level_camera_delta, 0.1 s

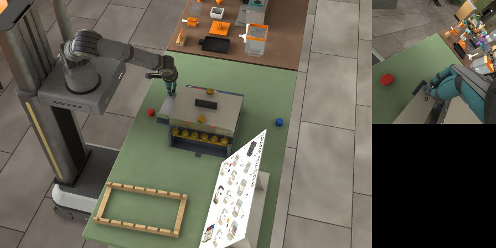R -105 1334 1290, -5 97 -24, 24 24 94, 0, tips 13 32 104, 19 44 105, 4 43 105. Base. Camera 1458, -2 77 64, 100 3 0

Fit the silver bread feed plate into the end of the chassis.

R499502499505494498500t501517492i499492497m500493496 B500500500
